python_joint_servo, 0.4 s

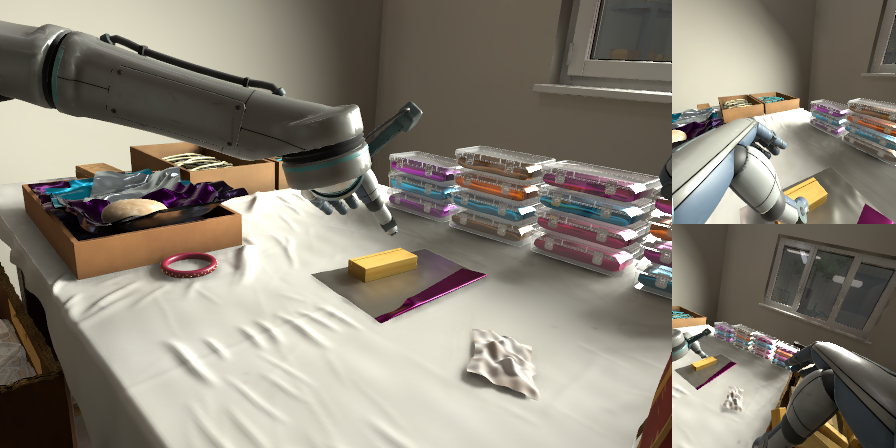R joints 82 100 120 127 74 58 -151, 502 -286 989, 32 38 -87, 95 -10 31, 93, tips 15 -10 122, 21 103 119, 4 105 123, -13 105 119, -28 101 98. L joints 93 12 72 64 9 89 -61, 766 64 812, 66 -13 -74, -40 -89 -20, 70, tips 15 -5 122, 21 -90 123, 4 -90 123, -12 -90 119, -28 -91 104. Torso joints 639. Camera 236 -291 1001, 75 58 -31, 63 -78 4
right.servo_j([1.434, 1.738, 2.102, 2.215, 1.294, 1.007, -2.636])
right.gripper.move(0.093)
right.move_thumb(0.015, -0.010, 0.122)
right.move_index(0.021, 0.103, 0.119)
right.move_middle(0.004, 0.105, 0.123)
right.move_ring(-0.013, 0.105, 0.119)
right.move_little(-0.028, 0.101, 0.098)
left.servo_j([1.623, 0.204, 1.265, 1.124, 0.165, 1.559, -1.068])
left.gripper.move(0.070)
left.move_thumb(0.015, -0.005, 0.122)
left.move_index(0.021, -0.090, 0.123)
left.move_middle(0.004, -0.090, 0.123)
left.move_ring(-0.012, -0.090, 0.119)
left.move_little(-0.028, -0.091, 0.104)
torso.move(0.639)

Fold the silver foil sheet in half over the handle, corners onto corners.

left.servo_j([1.622, 0.204, 1.265, 1.123, 0.164, 1.558, -1.066])
left.gripper.move(0.065)
left.move_thumb(0.044, -0.025, 0.121)
left.move_index(0.022, -0.105, 0.118)
left.move_middle(0.004, -0.100, 0.122)
left.move_ring(-0.013, -0.096, 0.118)
left.move_little(-0.029, -0.093, 0.103)
